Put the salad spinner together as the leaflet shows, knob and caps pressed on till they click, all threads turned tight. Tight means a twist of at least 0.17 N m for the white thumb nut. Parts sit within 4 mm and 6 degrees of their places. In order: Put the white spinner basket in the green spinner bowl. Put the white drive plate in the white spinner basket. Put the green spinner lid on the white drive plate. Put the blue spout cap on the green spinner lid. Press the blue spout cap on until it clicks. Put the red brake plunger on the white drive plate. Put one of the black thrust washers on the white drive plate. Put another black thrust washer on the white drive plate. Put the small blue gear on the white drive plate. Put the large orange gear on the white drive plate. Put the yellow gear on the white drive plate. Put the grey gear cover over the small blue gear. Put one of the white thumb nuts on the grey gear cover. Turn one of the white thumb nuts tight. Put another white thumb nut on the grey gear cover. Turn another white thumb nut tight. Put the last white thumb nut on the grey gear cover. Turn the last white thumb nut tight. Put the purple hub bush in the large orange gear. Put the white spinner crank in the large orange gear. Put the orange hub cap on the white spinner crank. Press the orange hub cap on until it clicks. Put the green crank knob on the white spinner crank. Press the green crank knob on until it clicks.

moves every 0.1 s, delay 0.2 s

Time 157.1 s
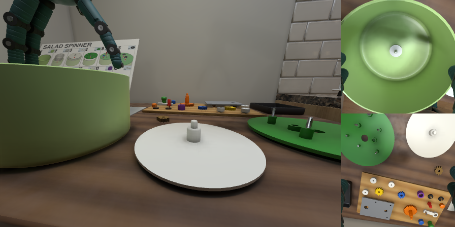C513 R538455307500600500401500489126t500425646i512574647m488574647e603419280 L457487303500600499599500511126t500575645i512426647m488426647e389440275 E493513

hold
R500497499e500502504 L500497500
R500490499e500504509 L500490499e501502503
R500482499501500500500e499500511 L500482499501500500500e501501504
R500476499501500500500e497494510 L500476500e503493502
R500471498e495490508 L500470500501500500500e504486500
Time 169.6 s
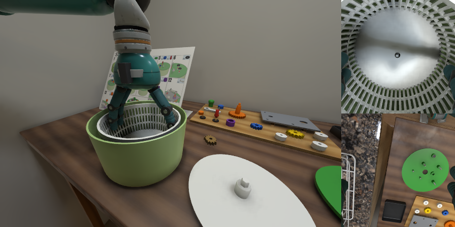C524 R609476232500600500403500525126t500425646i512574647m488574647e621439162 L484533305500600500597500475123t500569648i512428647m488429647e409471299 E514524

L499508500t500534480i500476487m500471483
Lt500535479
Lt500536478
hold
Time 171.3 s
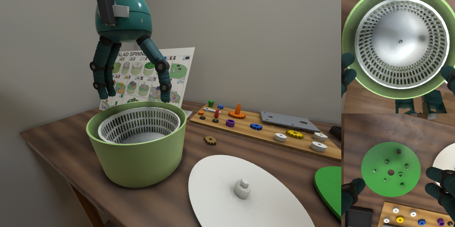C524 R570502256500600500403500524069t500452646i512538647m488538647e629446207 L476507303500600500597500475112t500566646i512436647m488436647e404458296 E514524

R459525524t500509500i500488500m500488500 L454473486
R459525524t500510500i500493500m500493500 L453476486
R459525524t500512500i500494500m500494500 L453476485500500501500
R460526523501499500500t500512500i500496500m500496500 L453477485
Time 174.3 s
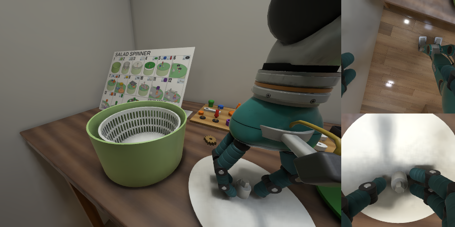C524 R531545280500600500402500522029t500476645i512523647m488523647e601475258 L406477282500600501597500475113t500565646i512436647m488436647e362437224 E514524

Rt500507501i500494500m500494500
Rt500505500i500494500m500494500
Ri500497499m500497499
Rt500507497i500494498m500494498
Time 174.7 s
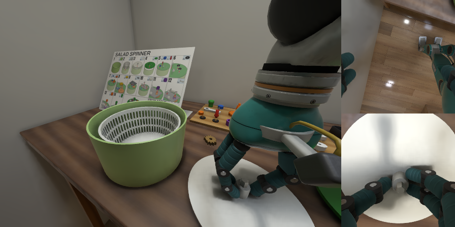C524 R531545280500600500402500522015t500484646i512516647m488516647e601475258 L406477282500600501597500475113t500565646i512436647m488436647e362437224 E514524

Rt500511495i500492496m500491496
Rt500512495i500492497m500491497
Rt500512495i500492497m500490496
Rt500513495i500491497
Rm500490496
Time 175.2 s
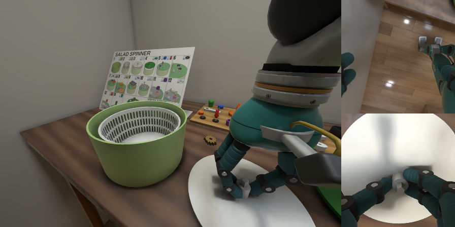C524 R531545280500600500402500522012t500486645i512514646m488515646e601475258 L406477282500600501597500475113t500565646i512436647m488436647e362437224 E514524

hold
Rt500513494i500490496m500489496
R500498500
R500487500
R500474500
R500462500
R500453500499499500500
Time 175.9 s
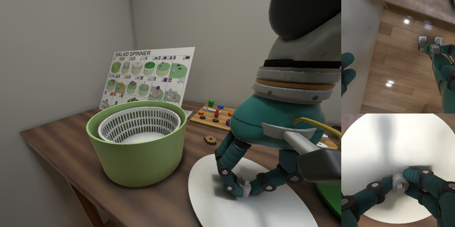C524 R532539280500600500403500522011t500486645i512514646m488515646e602471258 L406477282500600501597500475113t500565646i512436647m488436647e362437224 E514524

R501449500e500467498
R501448500500498500500
R500448500
R500448500500498500500
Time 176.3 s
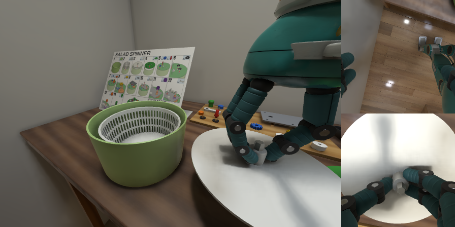C524 R532520280499600500402499521011t500486645i512514646m488515646e602458257 L406477282500600501597500475113t500565646i512436647m488436647e362437224 E514524

R500448500
R500448500499498499500
R498448501499498499500
R496448502500498500500e489472498
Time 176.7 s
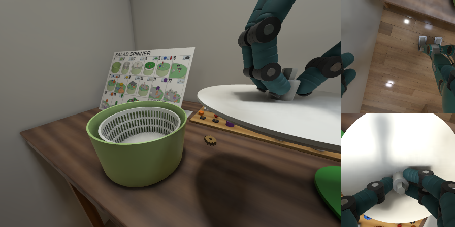C524 R532494280500600500402500518011t500486645i512514646m488515646e601446255 L406477282500600500597500475113t500565646i512436647m488436647e362437224 E514524

R491450505500497500500e484470499
R486452508e479465498
R479455511500498500500e471465501
R473459514500497500500e465465501
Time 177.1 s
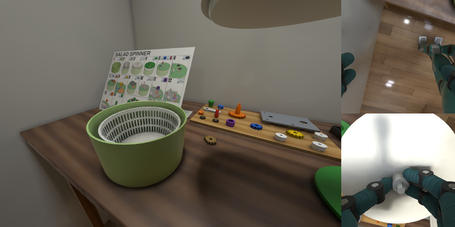C524 R529474282499600500401499515011t500486645i512514646m488515646e594433254 L406477282500600501597500475113t500565646i512436647m488436647e362437224 E514524

R468464517500497500500e460470503
R464467519501498500500e455472502
R462473520501498499500e450479504
R460475521501497500500e447487506
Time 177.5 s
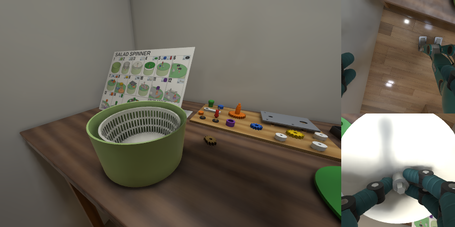C524 R516456289499600499401499511011t500486645i512514646m488515646e576419256 L406477282500600500597500475113t500565646i512436647m488436647e362437224 E514524

R458479522e443489503
R457486523501498500500e439493500
R459500522501497500500e445503501
R464519519501498500500e458512505
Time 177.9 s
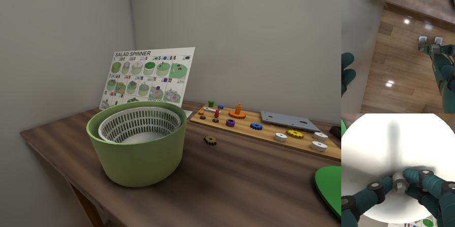C524 R499446298500600499400500507011t500486645i512514646m488515646e550414257 L406477282500600500597500475113t500565646i512436647m488436647e362437224 E514524

R476537514501498500500
R488546507501498500500
R497550502501498501500
R500551500500498501500e519517512
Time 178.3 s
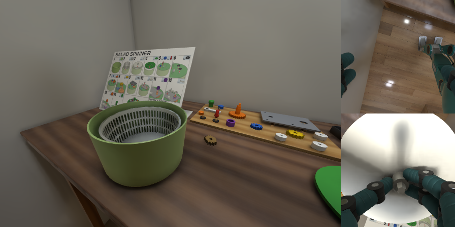C524 R485457305501600499400501503011t500486645i512514646m488515646e541421261 L406477282500600500597500475113t500565646i512436647m488436647e362437224 E514524

R500551500500498501500e515517511
R500551500500498500500e513524512
R500551500
R499551500500499501500
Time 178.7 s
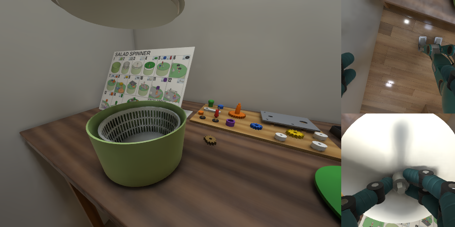C524 R485483306500600500400500500011t500486645i512514646m488515646e548430267 L406477282500600501597500475113t500565646i512436647m488436647e362437224 E514524

R500552500500498501500
R500548499e504522508
R500539499e501516505
R500527500
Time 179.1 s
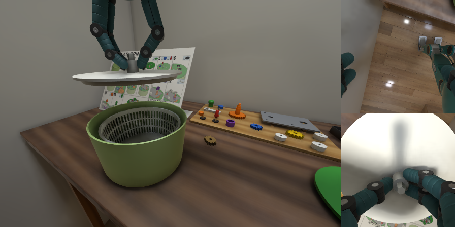C524 R484505306500600500400500498011t500486645i512514646m488515646e550442271 L406478282500600500597500475113t500565646i512436647m488436647e362437224 E514524

R500513500
hold
hold
hold
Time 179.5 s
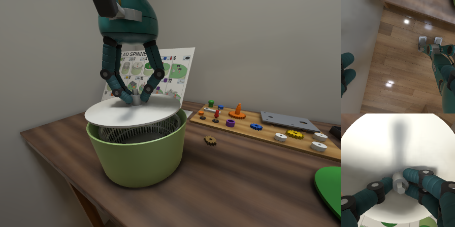C524 R484513306499600500400499498011t500486645i512514646m488515646e550445272 L406478282500600501597500475113t500565646i512436647m488436647e362437224 E514524

hold
R503506502500498501500
R505513504499498502500
R503515503
R500512501
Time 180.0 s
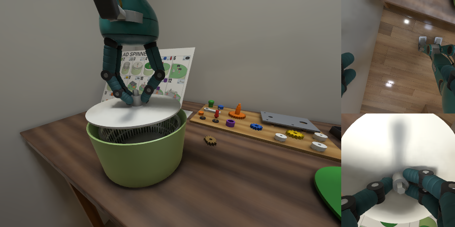C524 R485515306499600500400499496011t500486645i512514646m488515646e552448273 L406478282500600501597500475113t500565646i512436647m488436647e362437224 E514524

R499508499500499500500m500488496
R500505499
R501504500
R500504500
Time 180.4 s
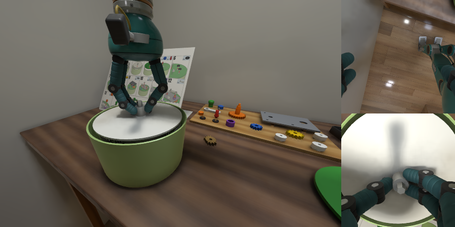C524 R486520307498600499400498495011t500486645i512514646m488515646e552450273 L406478282500600501597500475113t500565646i512436647m488436647e362437224 E514524

R500504500
R500505500
hold
hold
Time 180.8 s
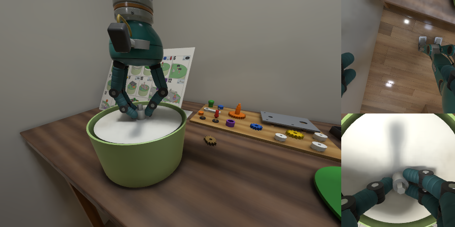C524 R486522307498600499400498495011t500486645i512514646m488515646e552451273 L406478282500600501597500475113t500565646i512436647m488436647e362437224 E514524

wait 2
R499500500t500510496i500493497m500491496
Rt500503499i500497499m500497499
Rt500499500i500501500m500501500
Rt500498500i500502500m500502500
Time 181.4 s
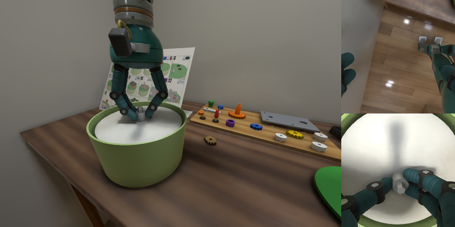C524 R486522307498600499400498495013t500485645i512515646m488515646e552451273 L406478282500600501597500475113t500565646i512436647m488436647e362437224 E514524

Rt500497500i500503500m500503500
Rt500496500i500504500m500504500
Rt500495500i500505500m500505500
Rt500496500m500503500
hold
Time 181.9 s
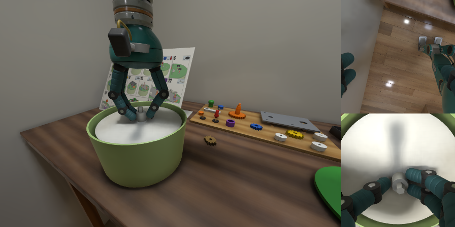C524 R485522307498600499400498495022t500480645i512519646m488520647e552451273 L406478282500600501597500475113t500565646i512436647m488436647e362437224 E514524

hold
R500498500t500499500
R500487500
R504477499500502500500t500495500i500504500m500504500e504484497
R519476494500506500500t500487500i500513500m500513500
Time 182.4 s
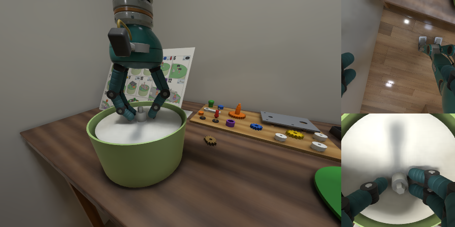C524 R485521306498600499400498495026t500478645i512521646m488521647e552450273 L406478282500600500597500475113t500565646i512436647m488436647e362437224 E514524

R535481487500509500500t500480500i500521500m500521500
R545490483499513500500t500475500i500525500m500525500
R549499482499515499500t500474500i500527500m500527500e548489487
R551505482499517499500t500474500i500527500m500527500e547491484
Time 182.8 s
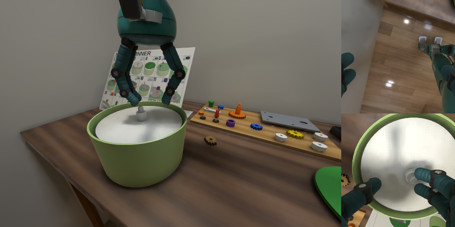C524 R499512302497600500400497509065t500458646i512540647m488540647e566443270 L406478282500600501597500475113t500565646i512436647m488436647e362437224 E514524

R550506482499519499500t500480500i500523499m500523499e546493482
R550508481499520499500t500488500i500515499e545495479
R550507481499521499500t500492499m500507499
R550506482499522499500t500494499i500502500
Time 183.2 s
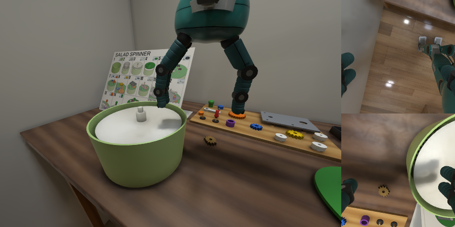C524 R521515293498600500407498536122t500431646i512570646m488570647e587440262 L406477282500600500597500475113t500565646i512436647m488436647e362437224 E514524

R550508482499522499500t500497500
R549507482499521499500
R550507482500521499500t500501500e535498464
R550508481500521499500t500501500e533498461
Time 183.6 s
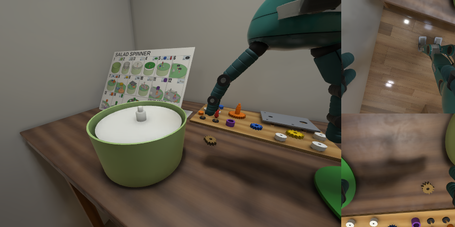C524 R540517286499600500421499562126t500426645i512572646m488572646e605440249 L406477282500600501597500475113t500565646i512436647m488436647e362437224 E514524

R549507481500520499500e531501459
R550509482499518499500e528505459
R549510483499517500500e524505458
R547515483500515500500
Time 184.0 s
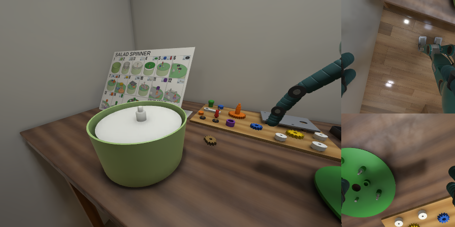C524 R562521277499600500444499583126t500427645i512572646m488572646e619440230 L406477282500600501597500475113t500565646i512436647m488436647e362437224 E514524

R542519485500513499500
R529523489500509499500
R514522495500505499500
R504513499
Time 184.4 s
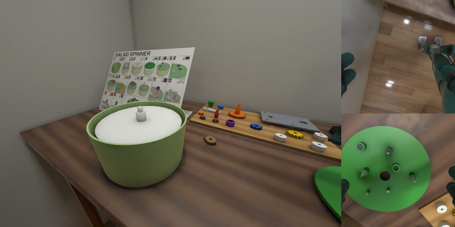C524 R583529269499600500465500594126t500427645i512572646m488572646e626444216 L406478282500600501597500475113t500565646i512436647m488436647e362437224 E514524

hold
R500500500500500500500
hold
hold
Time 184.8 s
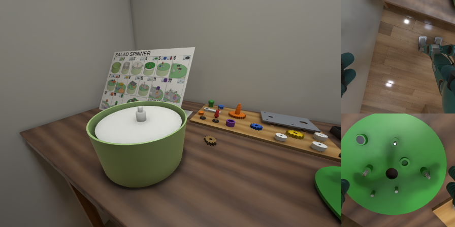C524 R584533269500600500466500594126t500427645i512572646m488572646e627445216 L406478282500600501597500475113t500565646i512436647m488436647e362437224 E514524

hold
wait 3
R500508499
R500517498500499500500
R501520499
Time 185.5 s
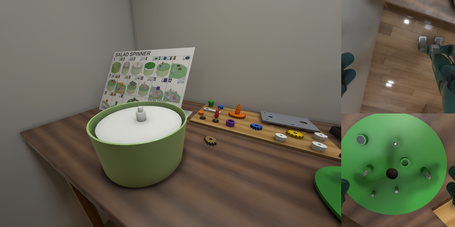C524 R584535269500600500466500594126t500427645i512572646m488572646e627446216 L406478282500600501597500475113t500565646i512436647m488436647e362437224 E514524

R500520500
R500519500
R500516500
R500509500
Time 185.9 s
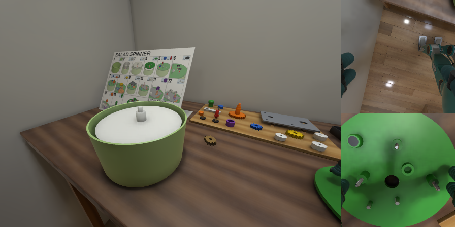C524 R584544268500600500466500594126t500427645i512572646m488572646e627450219 L406478282500600500597500475113t500565646i512436647m488436647e362437224 E514524

R500503500
hold
Rt500504500i500495500m500495500
Rt500512500i500488500m500487500
Rt500512500i500488500m500488500
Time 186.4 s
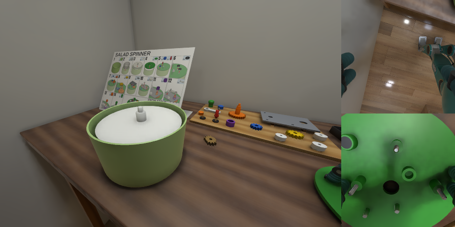C524 R584545268500600500465500594126t500428646i512571647m488571647e627451220 L406478282500600501597500475113t500565646i512436647m488436647e362437224 E514524

Rt500509500i500490500m500489500
Rt500495500i500495500m500501500
Rt500499501i500499500m500496501
Rt500507503i500495501m500491502
Rt500516503i500491501m500486502
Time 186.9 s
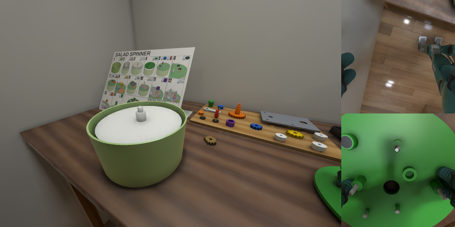C524 R584545268500600500466500594111t500433646i512557647m488564646e627451220 L406478282500600501597500475113t500565646i512436647m488436647e362437224 E514524

Rt500516502i500490501m500485502
Rt500518501i500490500m500481501
Rm500479501
Rt500517501i500495500m500477501
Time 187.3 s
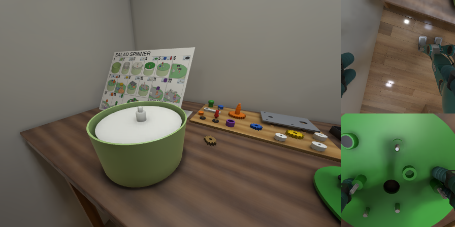C524 R584545268500600500465500594101t500438646i512548647m488564646e627451220 L406478282500600501597500475113t500565646i512436647m488436647e362437224 E514524

Ri500498500
Rt500512501m500483502
Rt500504501i500499500m500494501
Rt500499500i500501500m500501500
Rt500498500i500502500m500502500
Rt500497500i500504500m500503500
Rt500496500i500506500m500504500
Rt500490500i500523500m500509501
Rt500493500i500518500m500507501
Ri500515499m500501501
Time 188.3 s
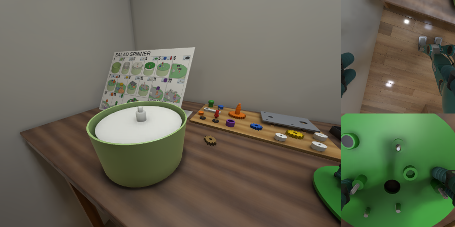C524 R584545268500600500465500594123t500428646i512563648m488574646e627451220 L406478282500600501597500475113t500565646i512436647m488436647e362437224 E514524

Ri500506499
R500499500t500501500
R500491500e499493498
R500482500e499489495
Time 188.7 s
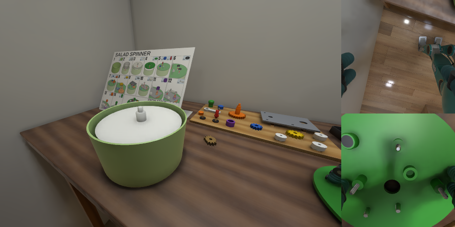C524 R584545268500600500466500594126t500427646i512572647m488572647e627451220 L406478282500600500597500475113t500565646i512436647m488436647e362437224 E514524

R500474500
R500472500
R500480500
R500492500
